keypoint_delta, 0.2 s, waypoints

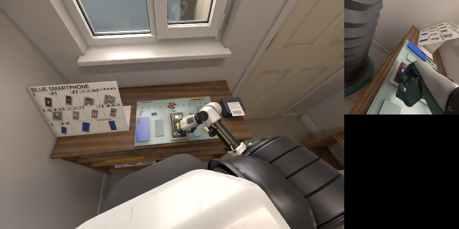R 83 673 299, 0 100 0, -100 0 -9, 2, tips 17 34 106, 18 60 107, 6 43 74, -10 40 66, -21 39 59. Base. Camera 708, 0 85 53, 100 0 0

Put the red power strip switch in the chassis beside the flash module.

R501494507497500499506500500t501504498i500497499m500500498r500500499l500500499
